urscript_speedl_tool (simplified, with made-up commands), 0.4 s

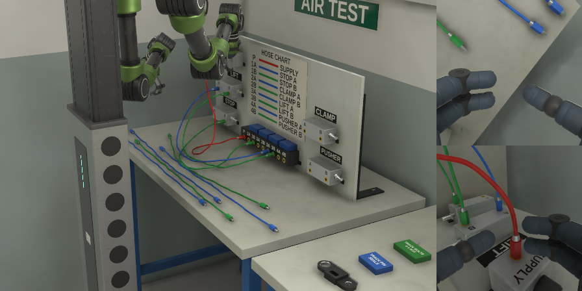R 0 598 2524, -31 70 64, -39 -71 59, 25, tips 0 -22 130, 12 20 130, -12 21 130. L -293 752 2621, -6 100 5, -82 -8 56, 24, tips 0 21 130, 12 -20 131, -12 -20 131. Base. Camera 1776, 0 35 94, 100 1 0

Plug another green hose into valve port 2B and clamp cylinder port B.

right: speedl(in_tool([0.155, -0.145, -0.079, -0.11, -0.22, 0.04]), a=5)
right: rq_move(205)
right: set_thumb([0.000, 0.000, 0.000])
right: set_index([0.000, 0.000, 0.000])
right: set_middle([0.000, 0.000, 0.000])
left: speedl(in_tool([0.004, -0.034, 0.024, 0.04, -0.02, -0.22]), a=5)
left: rq_move(206)
left: set_thumb([0.000, 0.000, 0.000])
left: set_index([0.000, 0.000, 0.000])
left: set_middle([0.000, 0.000, 0.000])
set_base([0.000, 0.000, 0.000])
